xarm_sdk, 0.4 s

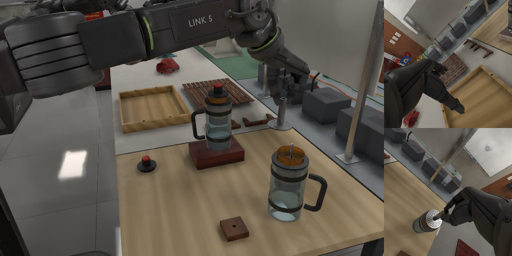R 684 -293 1089, 0 1 -100, 100 5 0, 2, tips 13 30 104, 14 52 106, 6 37 58, -8 34 52, -17 33 47. L 468 347 1082, 0 0 -100, -100 0 0, 81, tips 13 10 103, 18 -89 104, 3 -90 105, -11 -90 102, -24 -88 86. Base. Camera 391 -799 1328, 18 87 -47, 97 -23 -5
right.set_servo_cartesian([684.5, -292.8, 1088.6, -179.7, -0.5, 92.9])
right.set_gripper_position(20)
right.move_thumb(12.7, 29.8, 104.2)
right.move_index(13.6, 51.7, 105.6)
right.move_middle(5.6, 36.8, 57.8)
right.move_ring(-8.1, 34.3, 51.9)
right.move_little(-17.4, 32.9, 46.8)
left.set_servo_cartesian([467.9, 347.1, 1082.3, 179.9, 0.0, -90.0])
left.set_gripper_position(850)
left.move_thumb(12.6, 10.3, 103.3)
left.move_index(17.7, -89.0, 104.3)
left.move_middle(3.3, -89.5, 105.2)
left.move_ring(-10.5, -90.1, 102.1)
left.move_little(-23.7, -87.9, 85.7)
base.move(0.0, 0.0, 0.0)

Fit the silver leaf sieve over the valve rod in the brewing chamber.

right.set_servo_cartesian([703.6, -313.0, 1067.3, -180.1, -0.1, 90.9])
right.set_gripper_position(5)
right.move_thumb(13.4, 34.1, 103.0)
right.move_index(13.6, 45.7, 103.6)
right.move_middle(5.5, 36.7, 58.5)
right.move_ring(-8.1, 34.3, 50.9)
right.move_little(-17.4, 34.0, 45.8)
left.set_servo_cartesian([468.0, 346.9, 1082.3, 179.9, 0.0, -90.0])
base.move(-0.1, 0.0, 0.0)
